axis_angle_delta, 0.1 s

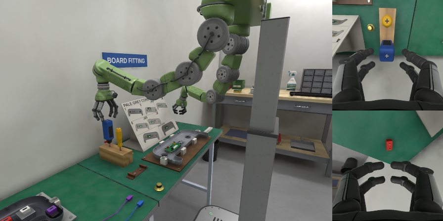R 566 -431 100, 38 -18 -91, 77 61 20, 12, tips 18 -14 131, 18 14 131, -18 14 130, -18 -14 130. L 617 301 248, 0 0 -100, 2 100 0, 62, tips 18 39 147, 18 -39 147, -18 -39 147, -18 39 147. Base. Camera -146 925 519, 51 -82 -25, -85 -52 -1

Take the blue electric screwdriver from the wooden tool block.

right position: 0.0 0.0 0.0; gripper: 1.2; thumb: 0.0 0.0 0.0; middle: 0.0 0.0 0.0; ring: 0.0 0.0 0.0
left position: 0.0 -0.2 -2.2; rotation: -0.21 -0.06 -0.98 0.2; gripper: 6.3; thumb: 0.0 0.0 0.0; index: 0.0 0.0 0.0; middle: 0.0 0.0 0.0; ring: 0.0 0.0 0.0
base: 0.0 0.0 0.0
